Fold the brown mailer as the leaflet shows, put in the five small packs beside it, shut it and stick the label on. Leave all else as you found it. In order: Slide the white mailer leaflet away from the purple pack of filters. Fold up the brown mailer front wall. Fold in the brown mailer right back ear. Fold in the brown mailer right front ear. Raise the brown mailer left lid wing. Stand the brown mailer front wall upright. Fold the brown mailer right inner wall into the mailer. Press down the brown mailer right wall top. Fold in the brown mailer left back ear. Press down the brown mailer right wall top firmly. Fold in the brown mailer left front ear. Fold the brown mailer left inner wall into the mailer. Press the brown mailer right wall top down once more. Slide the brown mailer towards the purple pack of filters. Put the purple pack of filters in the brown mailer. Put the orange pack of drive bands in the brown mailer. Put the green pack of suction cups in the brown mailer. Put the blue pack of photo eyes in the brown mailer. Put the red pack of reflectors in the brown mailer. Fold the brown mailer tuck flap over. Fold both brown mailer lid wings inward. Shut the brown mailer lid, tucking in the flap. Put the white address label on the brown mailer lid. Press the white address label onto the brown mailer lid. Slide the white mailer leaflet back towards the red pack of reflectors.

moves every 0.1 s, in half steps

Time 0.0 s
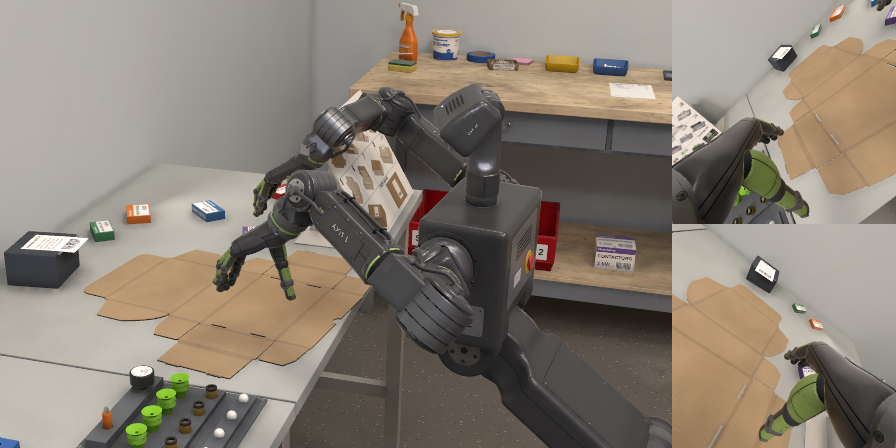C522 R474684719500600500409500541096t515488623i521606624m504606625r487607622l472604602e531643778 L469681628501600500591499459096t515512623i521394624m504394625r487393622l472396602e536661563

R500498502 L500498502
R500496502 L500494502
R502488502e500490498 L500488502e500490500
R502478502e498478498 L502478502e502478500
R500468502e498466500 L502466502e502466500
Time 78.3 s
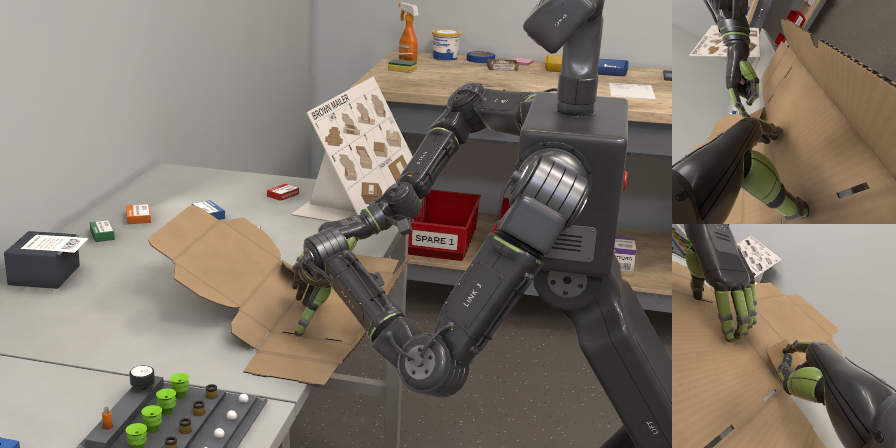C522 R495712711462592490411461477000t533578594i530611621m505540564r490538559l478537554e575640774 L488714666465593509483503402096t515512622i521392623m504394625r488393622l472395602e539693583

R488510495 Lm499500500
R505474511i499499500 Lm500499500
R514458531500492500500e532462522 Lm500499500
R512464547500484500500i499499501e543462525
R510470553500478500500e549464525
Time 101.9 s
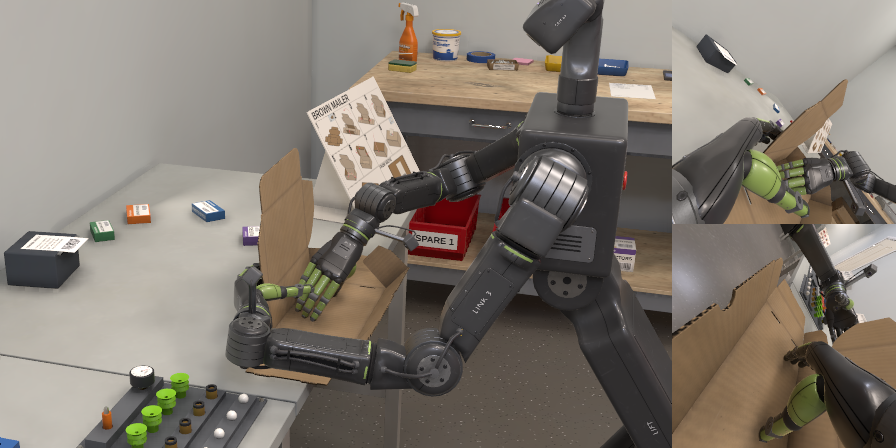C522 R496714679463592511464497407096t515487623i521602625m504606626r487607622l472604602e569673754 L477686646564504577576506436096t515512623i521397624m505394625r488393622l472395602e538694589

L506512498507514529500i500508503
Rt509514504 L506512500507514529500i499508502
L506510500506514527500i499504501
L506510498506514527500
Rt509514504 L504510499505512530500
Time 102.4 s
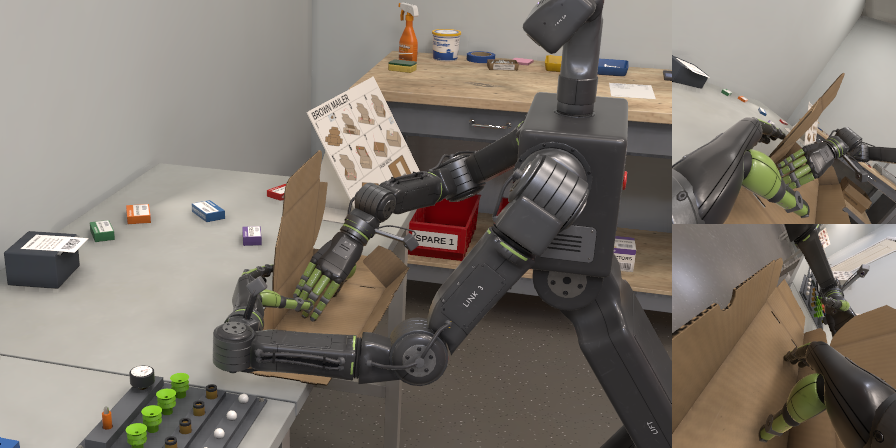C522 R496714679462592511464497407096t515488623i521602625m504606626r487607622l472604602e569673754 L479690645570516570565527429096t515512623i521402626m504394625r488393622l472395602e533691591

L501508502503510532500i500501500
L497506503503508532500i500501500
L497508503503508532500
Ri502490502 L497508505501508533500
R504528505 L499508504501508533500
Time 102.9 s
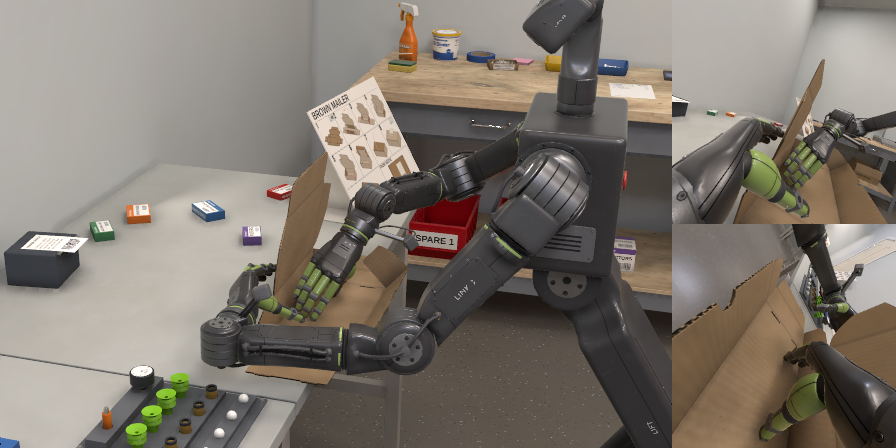C522 R496714679462592511464496407096t515488623i521602625m504606626r487607622l472604602e569673754 L478693646567536565546549426096t515512623i521398625m504394625r488393622l472395602e528687592

L499506502502508535500i500505501
Rt509513503 L499508502502508535500
L499508504501508533500i500507502
Rt509513503i502489502 L499510504501508533500i501508502
Rt509513503 L499510504501508533500i501509502
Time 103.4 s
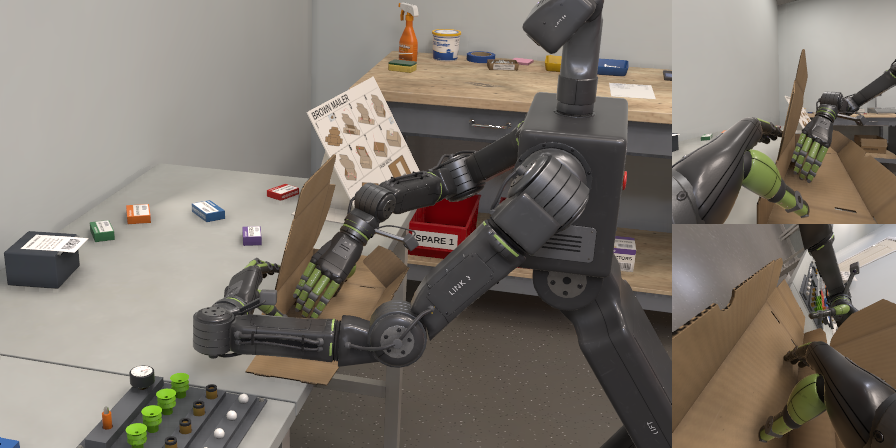C522 R496714679463592511464497407096t515487623i521602625m504606626r487607622l472604602e569673754 L476695646556554563524562425096t515512623i520397625m504394625r488393622l472395602e525684593

L501510504501508533500
Ri502489503 L501510504502508535500i501510503
Rt509514504i502488503 L499508504504504534500
Ri502489503 L498506507505502532500i502512503
L498506509507502531500
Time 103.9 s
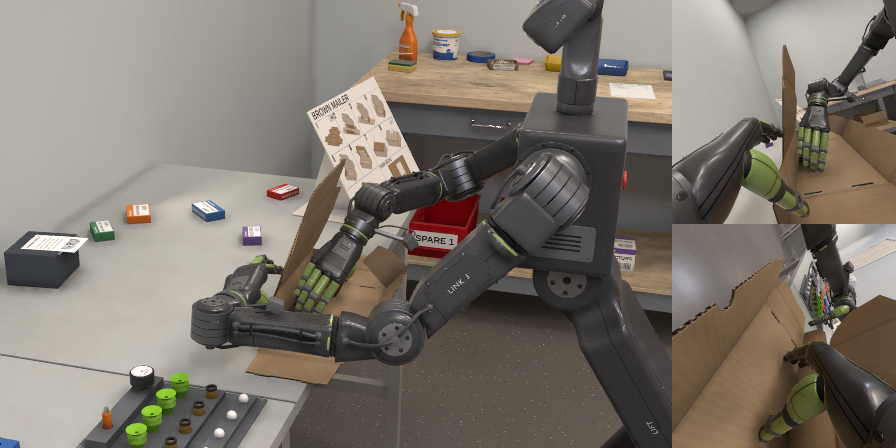C522 R496714678462592511464496407096t515487623i521602625m504606626r487607622l472604602e569673754 L474696647539566564501570428096t515512623i520398625m504394625r488393622l472395602e525684593

L498506509507502531500
Ri502490502 L498508507507502531500i503509502
L498506509505502532500i503508502
Ri502490502 L499504511505500530500
L501504510507500529500
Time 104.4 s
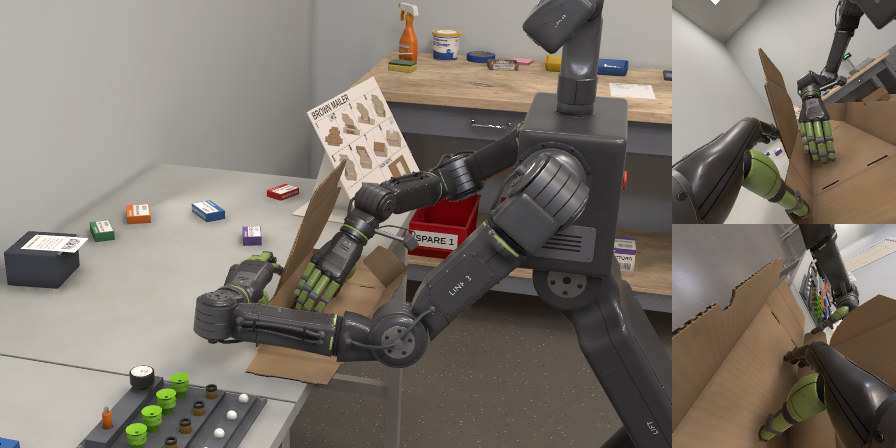C522 R496714679462592511464496407096t515488623i521602625m504606626r487607622l472604602e569673754 L472696649520569570481573434096t515512623i520402626m504394625r488393622l472395602e526685593

L502504512507502529500i503505501
Rt509513503 L500504513507502529500i504504501
L500504515507502529500i504503500
Rt509513503 L501502516507502531500t498499500
L502500520508502533500
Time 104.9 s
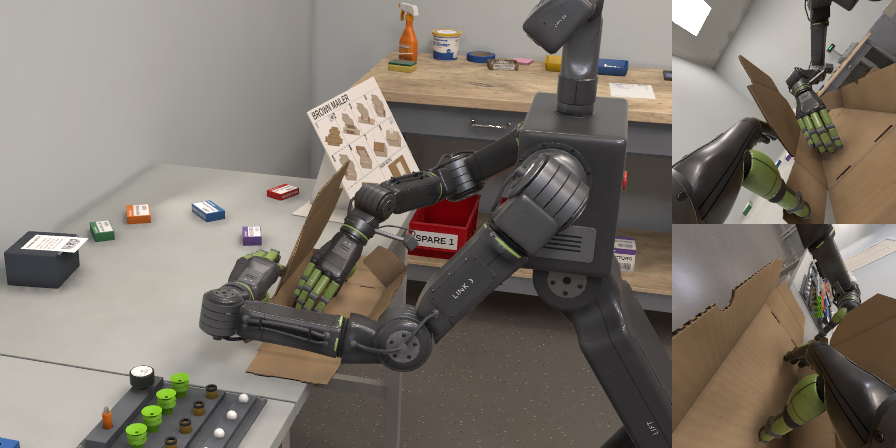C522 R496714678463592511464497407096t515487623i521602625m504606626r487607622l472604602e569673754 L470696652502566575462570440096t517514623i520406627m504394625r488393622l472395602e528687594

L502498522508500535500i503501501
L502496522508500535500t497498501i503500501
L502496522508502533500
L502498522508502527500i502498499e509506495
L503500524507500525500t497497500i502495498e510506491
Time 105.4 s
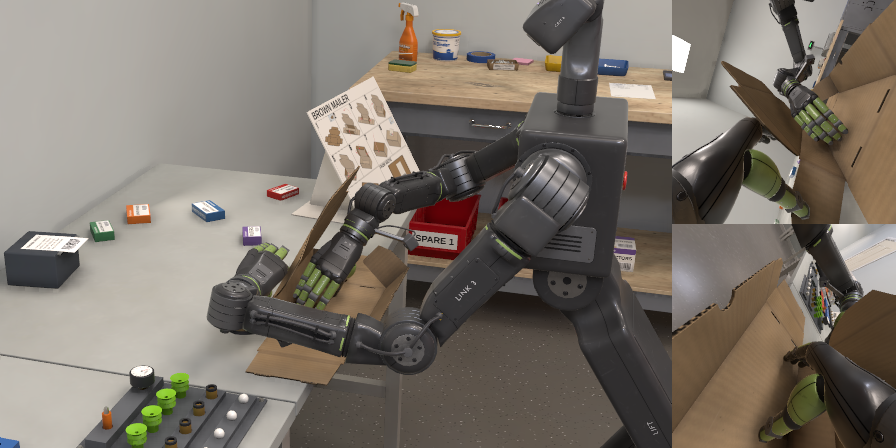C522 R496714678462592511464497407096t515487623i521602625m504606626r487607622l472604602e569673754 L469694657485558580443561445096t515513623i522408628m504394625r488393622l472395602e530689595

Ri502490502 L504498520507498523500t498497500i501494498
Rt508514504 L505496515505500517500t497497500i501493498
L503498510501500510500t501498501i500495499
Lt503499501i500497500
L502500501501498502500t498499501i500500501
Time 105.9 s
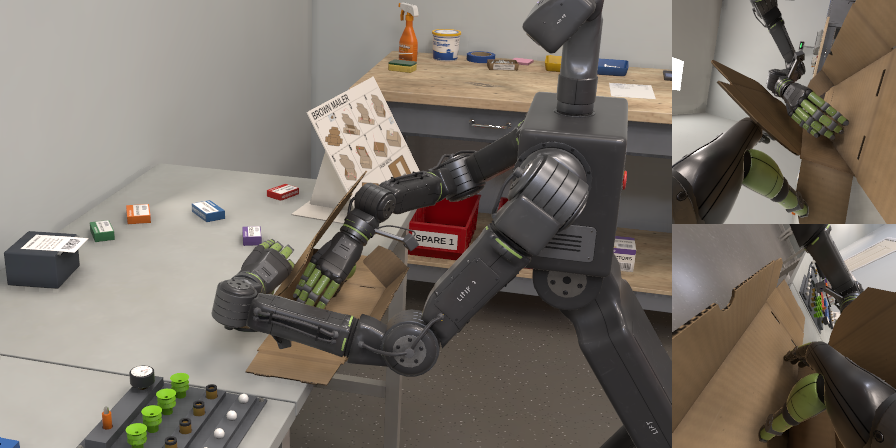C522 R496714678462592511464496407096t515488623i521602625m504606626r487607622l472604602e569673754 L469694659478553582436555447096t515512623i522400625m504394625r488393622l472395602e531690595

L502500501t498499500
Lt496498500i500503500
Lt498498500i500502500
Li500500499
L502502506t500499500
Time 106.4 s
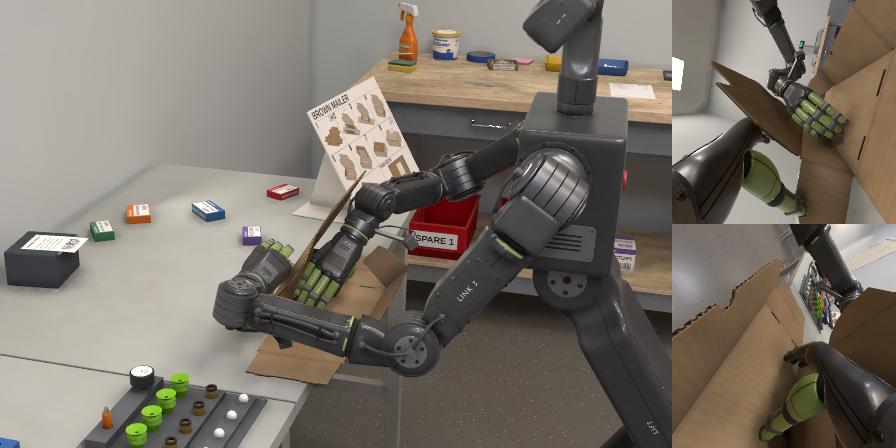C522 R496714679463592511464496407096t515488623i521602625m504606626r487607622l472604602e569673754 L469694659478553582436555447096t513511623i521403626m504394625r488393622l472395602e531690595

L503504512
L505506517t501500500i500499500
L506506519e502504501
L505506515i500501501e503502497
Lt502499500i501502501
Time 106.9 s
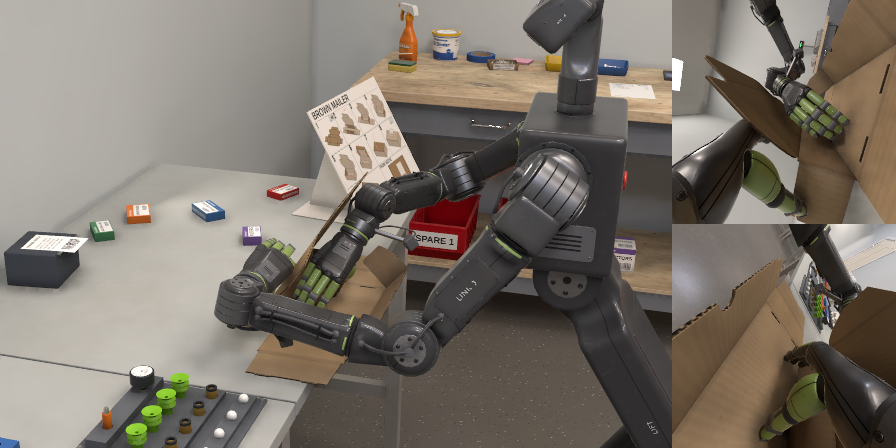C522 R496714679463592511464496407096t515488623i521602625m504606626r487607622l472604602e569673754 L469695662478553582436555447096t513511623i520402626m504394625r488393622l472395602e531690595

Rt509512504 Lt502498500
Lt502497500
Lt502496501
Lt502497501
Rt508511503 L503504495498500492500i500499500
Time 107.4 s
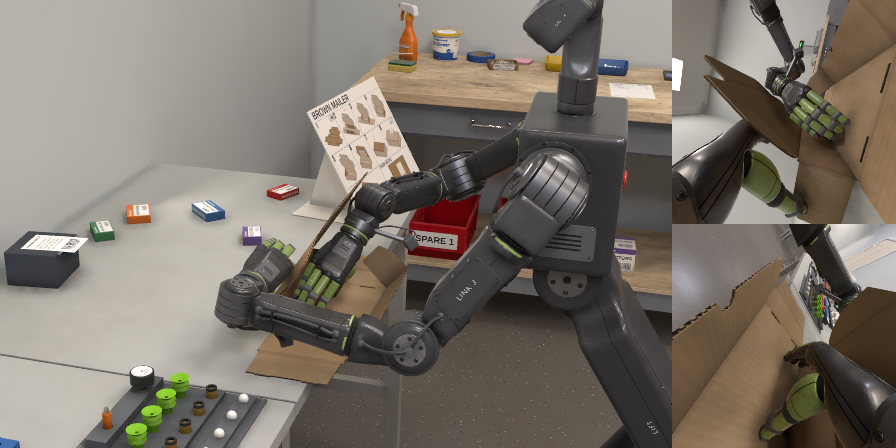C522 R496714678462592511464496407096t515488623i521602625m504606626r487607622l472604602e569673754 L469695663478553582436555447096t515509623i521403627m504394625r488393622l472395602e531690595

L502504487494500481500
L503504480493498475500
L501502477492498473500i500499499
L501502477491498471500
L501500477491500471500i501498499
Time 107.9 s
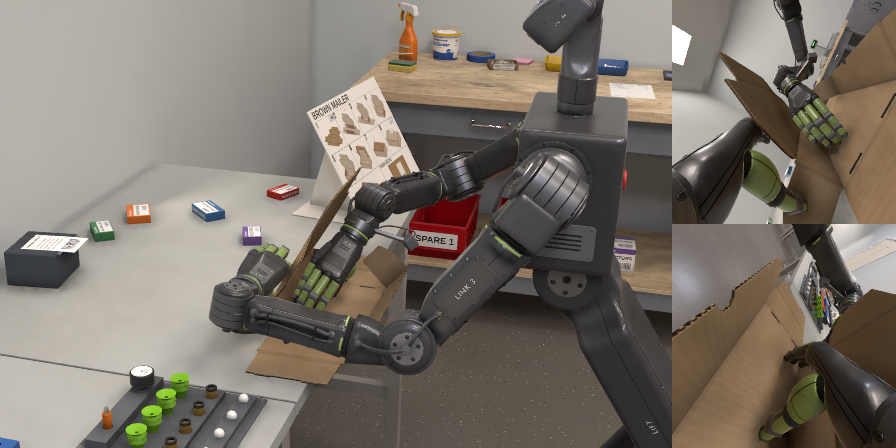C522 R496714678463592511464497407096t515488623i521602625m504606626r487607622l472604602e569673754 L470696658490562578449564443095t516508623i520402626m504394625r488393622l472395602e530688593

L501500477491500471500
L499500477492500473500t499503500
L503500480491500471500t499504500i501500500
L504500484490500467500t499504499i501502500
L507500488490500465500t499502500i501502501
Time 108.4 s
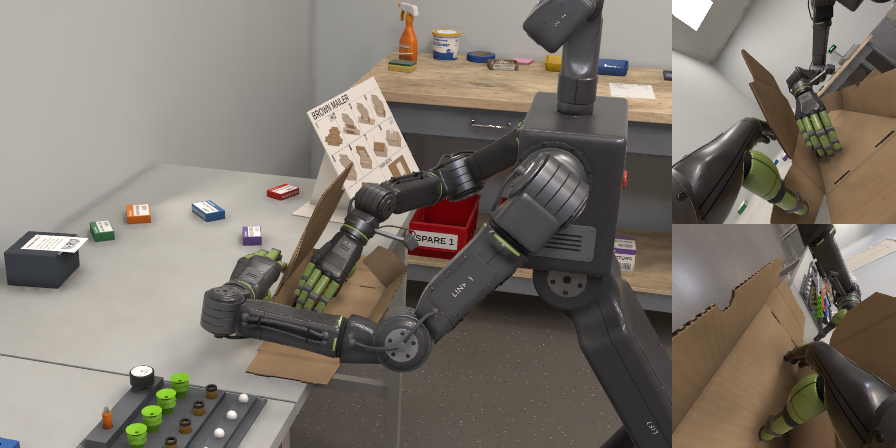C522 R496714678463592511464497407096t515488623i521602625m504606626r487607622l472604602e569673754 L471696652509568573468571437096t516511623i520401625m504394625r488393622l472395602e527686591

L507500488487500464500i502503501
L507500488487500464500i502504501
L506500486490500465500i502505501
L506500486490500465500
L507502488490500465500i502505501
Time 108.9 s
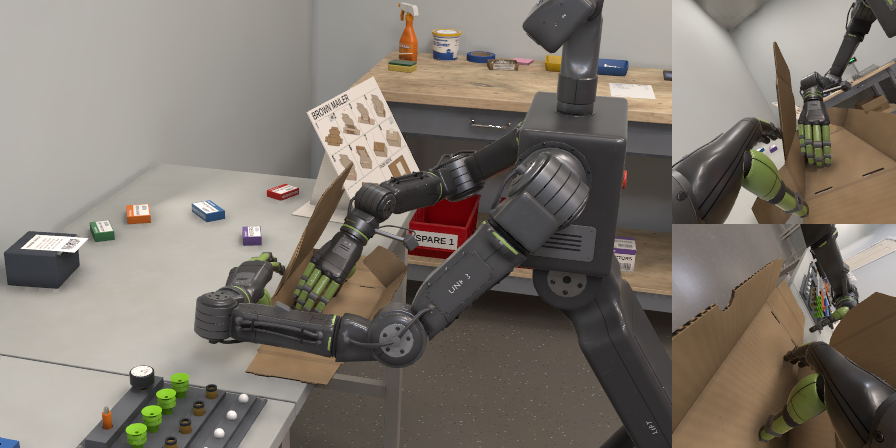C522 R496714678463592511464497407096t515488623i521602625m504606626r487607622l472604602e569673754 L474697649532568566493571430096t515512623i520401626m504394625r488393622l472395602e525684590

L509502487490500465500i502506502
L509502487490500465500
L507500489492498465500i502508502
L506496492496494466500
L507494494499490467500i502507501
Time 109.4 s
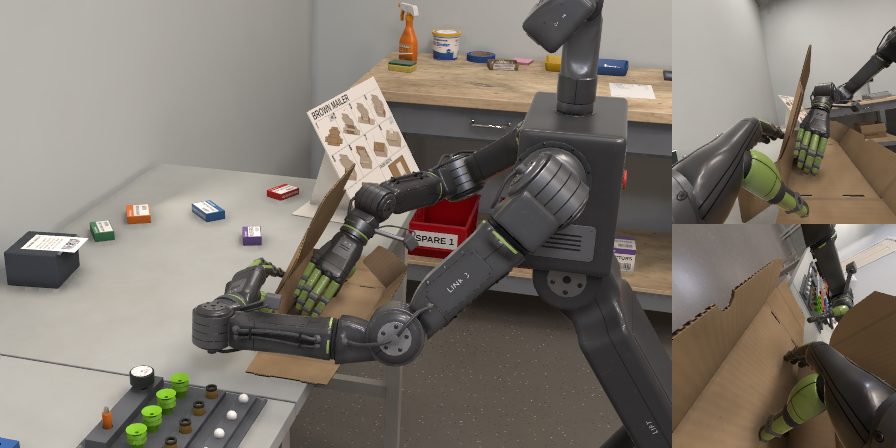C522 R496714678463592511464497407096t515488623i521602625m504606626r487607622l472604602e569673754 L476696647550560562514565425096t515512623i520401626m504394625r488393622l472395602e525683590

L505492496500488466500i502506501
L505492496500488466500i502506501
L506492498500490466500
L506494498500490466500i501504501
L506494498500488466500i500502501
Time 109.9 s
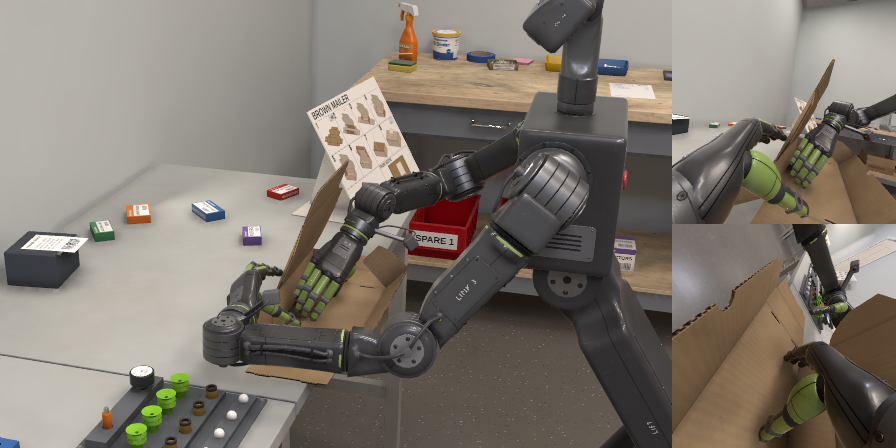C522 R496714678463592511464497407096t515487623i521602625m504606626r487607622l472604602e569673754 L478694646561541568544554429096t515512623i522407627m504394625r488393622l472395602e530687588

L505492496500488466500
L505492496500488466500i499498499
L506494498500488466500i499496498e528518483
Rt508512503 L506494498500488466500i499495498
L507492496499488467500i500496499
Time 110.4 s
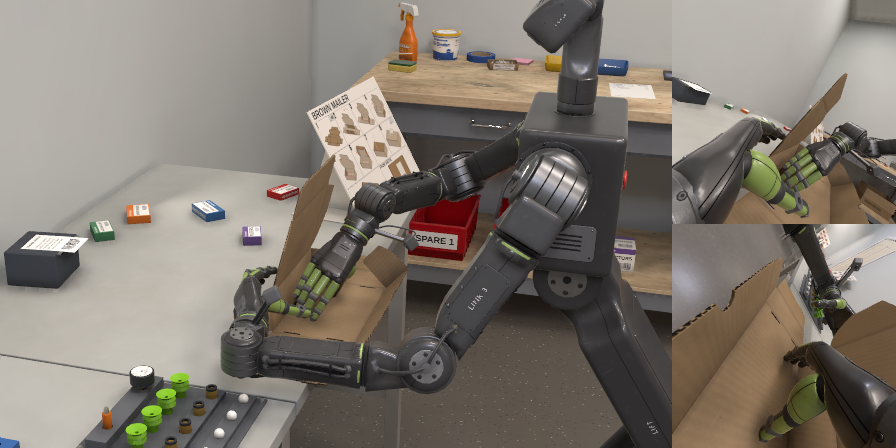C522 R496714678462592511464497407096t515487623i521602625m504606626r487607622l472604602e569673754 L479691645562520575566537435096t515512623i521402626m504394625r488393622l472395602e537693585

L508492498499488467500
L501492496499488467500i500501500
L493490492496488472500i500503501
L488488487493488475500i500504501
L486488488493488475500i500501501
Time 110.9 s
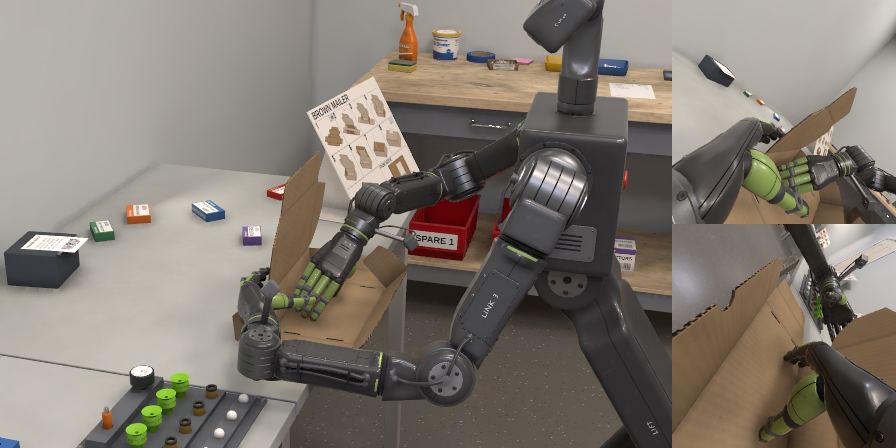C522 R496714678462592511464497407096t515487623i521602625m504606626r487607622l472604602e569673754 L479688644558507581580516442096t515512623i521401626m504394625r488393622l472395602e544696581

L486488489495488475500i500495499
L488488489493488475500i500492498
Rt509512503 L488488489493488475500
L488488489493488475500
Rt509511503 L480492466494490479500
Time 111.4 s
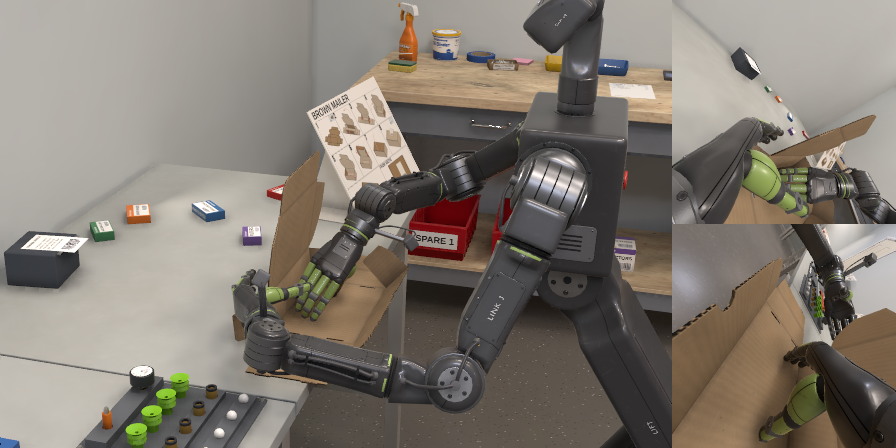C522 R496714678462592511464497407096t515487623i521602625m504606626r487607622l472604602e569673754 L475684640548498588587490452096t515512623i521395624m504394625r488393622l472395602e546695576

L470494436496490487500
Rt509510503 L465496418497490490500
L465498417495492491500
Rt508510503 L474498441496494495500
Ri502489503 L488498474
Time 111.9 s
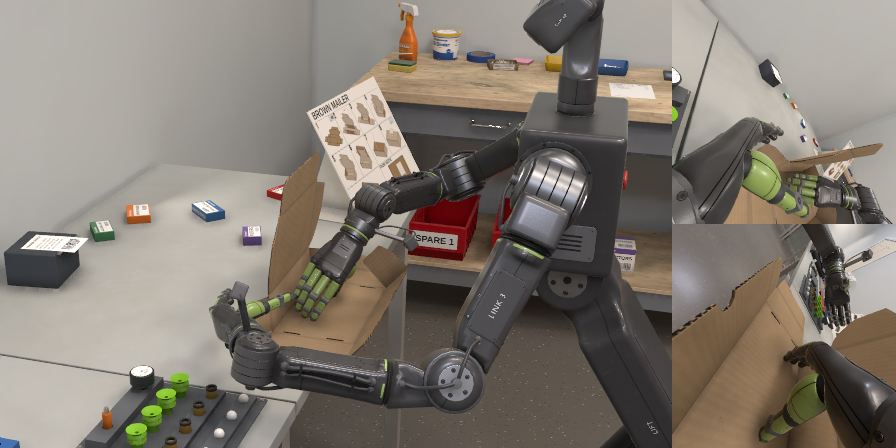C522 R496714678462592511464496407096t515487623i521601625m504606626r487607622l472604602e569673754 L467684621541497591589480459096t515512623i521395624m504394625r488393622l472395602e544690567

hold
Ri502490502
hold
Ri502491502
hold
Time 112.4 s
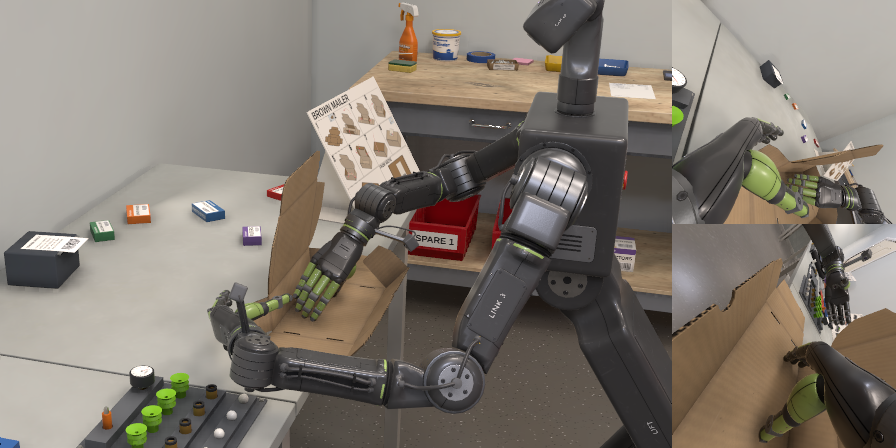C522 R496714678462592511464496407096t515487623i521601625m504606626r487607622l472604602e569673754 L467683621541497591589480460096t515512623i521395624m504394625r488393622l472395602e544690567

Rt508511503i502490502 L497502505
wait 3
Rt507511503
hold
L500500500499502502500
L506498498493506512500
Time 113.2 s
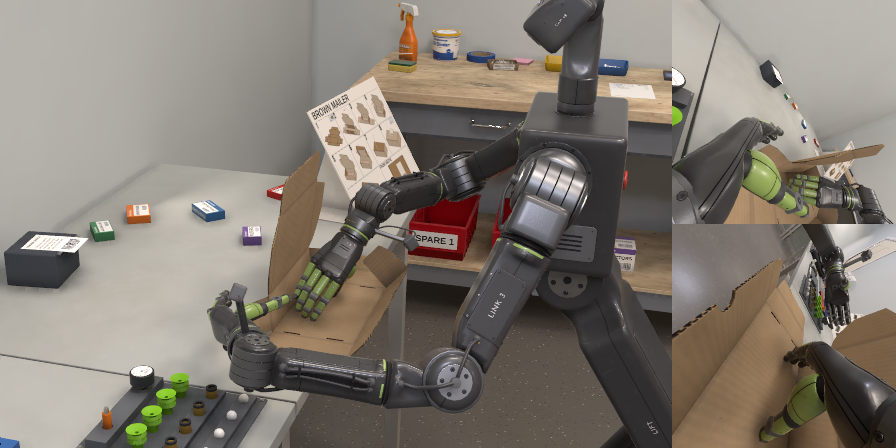C522 R496714678462592511464496407096t515487623i521601625m504606626r487607622l472604602e569673754 L467684621541498591589481459096t515512623i521395624m504394625r488393622l472395602e543690567

L510494497486508523500
L513494496483510528500
L513494496484512530500
Rt506511503 L513494496484512530500
L513494496484512530500
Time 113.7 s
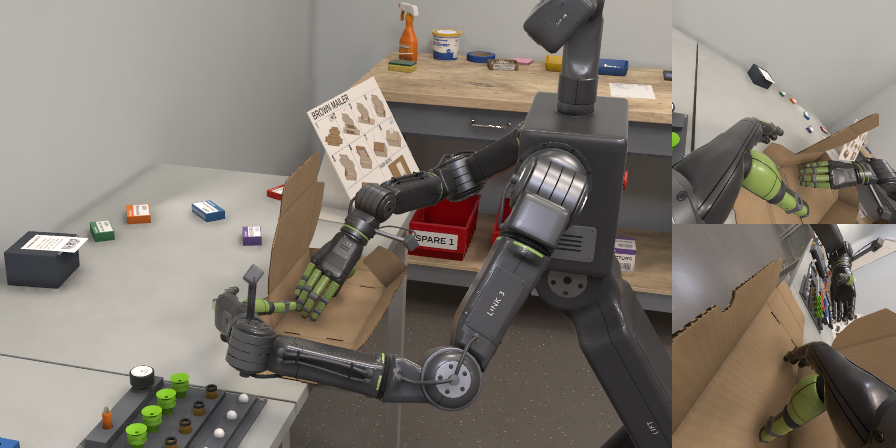C522 R496714678462592511464496407096t514487623i521601625m504606626r487607622l472604602e569673754 L470684620547519586588495453096t515512623i521395624m504394625r488393622l472395602e542688564

L515494495484512530500
L515494495482512530500
L515496495481512528500
Rt506510502i503490502 L516496497483512528500
L516494497484512530500
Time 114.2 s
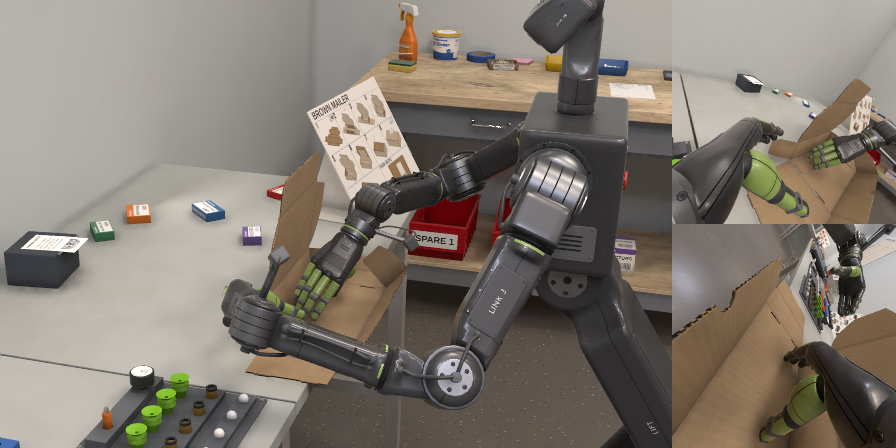C522 R496714678462592511464496407096t514487623i520601625m504606626r487607622l472604602e569673754 L475683618546549574581512442096t515512623i521395624m504394625r488393622l472395602e542685560

L516494497484512530500
Rt505510503 L515494495484510530500
Ri503489503 L516496497484510530500
Rt505509502 L514496498484512530500
L516494497483512528500
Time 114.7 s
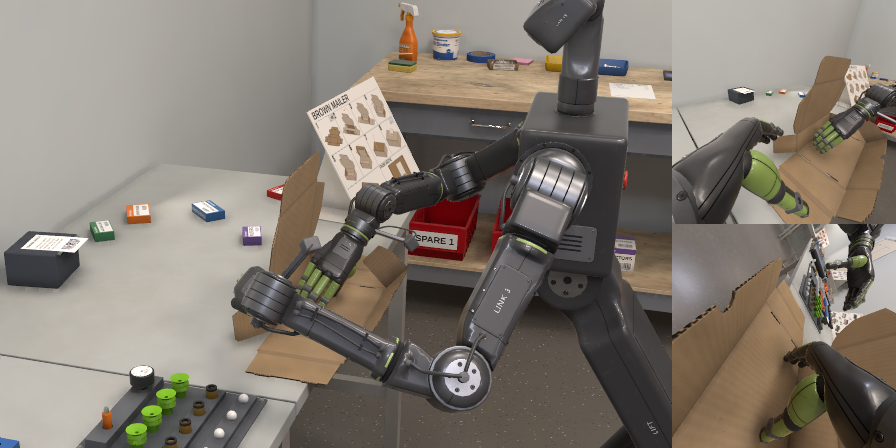C522 R496714678462592511464496407096t514487622i521601626m504606626r487607622l472604602e569674754 L479683616536571560569523431096t515512623i521395624m504394625r488393622l472395602e544684556

L516496497483512528500
Rt505509502 L516496497484512530500
Rt505508502i504490502 L518496497484512530500
L518496499483512528500
Rt505507502i504490502 L518496497483512528500
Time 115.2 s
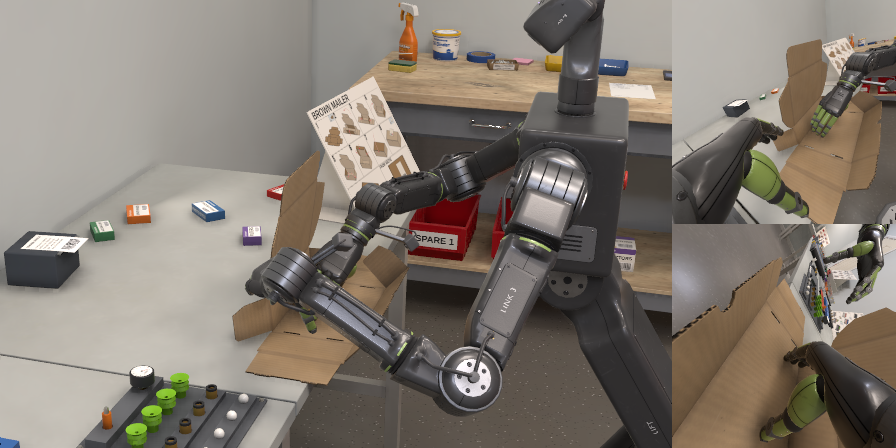C522 R496714678463592511463496407096t514488622i521602625m504606626r487607622l472604602e569674754 L484683614520587544553528420096t515512623i521395624m504394625r488393622l472395602e547682552

L518496497484512530500
L516498497484510530500
Rt505507502 L518498499484512530500
L518498497484512530500
L518498499483508526500
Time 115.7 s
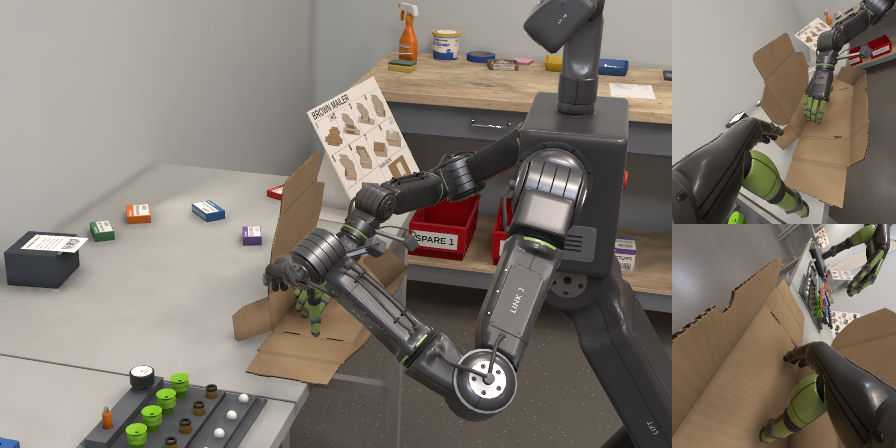C522 R496714678462592511463496407096t514487622i521601625m504606626r487607622l472604602e569674754 L488682613500595530538528412096t515512623i521395624m504394625r488393622l472395602e552681548

Rt505507502 L521502515486494508500
Rt505507501i503490502 L523504529489478491500
L525506536489470484500
Rt505506501 L525506536491468484500
L525506536491468484500
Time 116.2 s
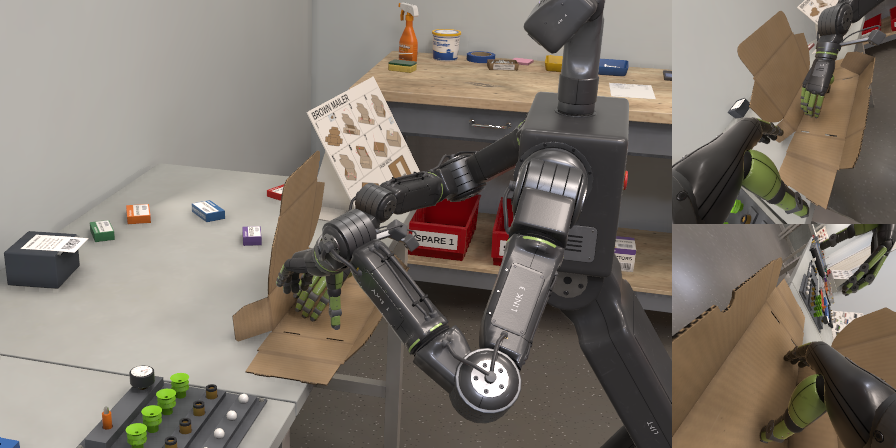C522 R496714678463592511463497407096t514487622i521602625m504606626r487607622l472604602e569674754 L495684618498599517553515416096t515512623i521395624m504394625r488393622l472395602e552681547

Rt505505501 L525506534491470484500
Rt505505501 L525506534491470484500
Rt505505501 L525506534491468484500
L523506535491468484500
L523506537490468482500
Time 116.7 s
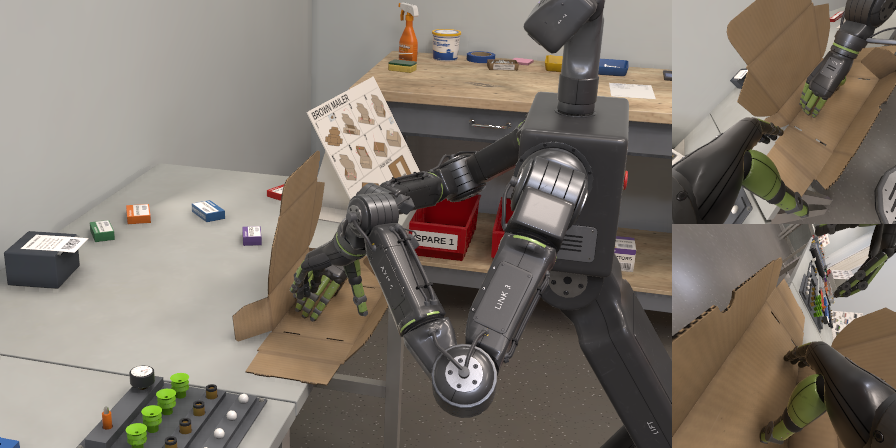C522 R496714678463592511463496407096t514487622i521602625m504606626r487607622l472604602e569674754 L502686627509599509576499435096t515512623i521395624m504394625r488393622l472395602e545682554

L522508537490470482500e459504544
L517508537491470484500e455494536
L518508534491470484500e454488535
L525506534491468484500e456490540
L529506533491468484500e458488542
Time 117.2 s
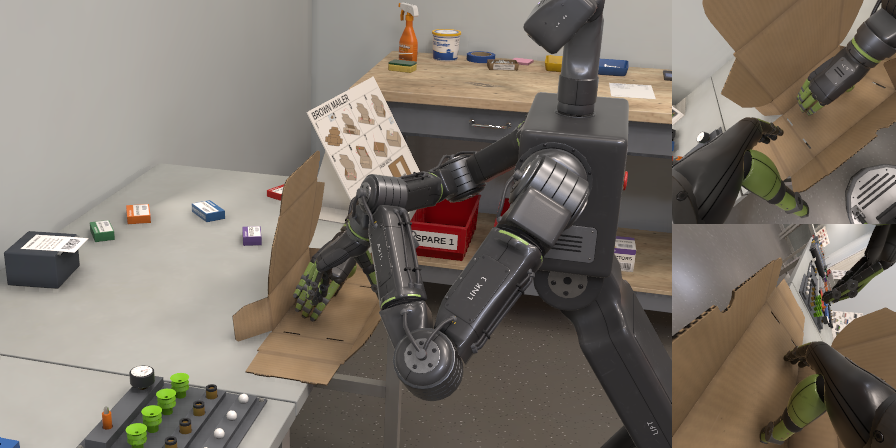C522 R496714678463592511463496407096t514487622i521602625m504606626r487607622l472604602e569674754 L509688636523597505590481460096t515512623i521395624m504394625r488393622l472395602e533681564

L531510533492472486500e463486538
Ri504489503 L523528537495482491500e475488522
L514548546e484490511
L509560552499500498500e486490510
L508560548e494500516
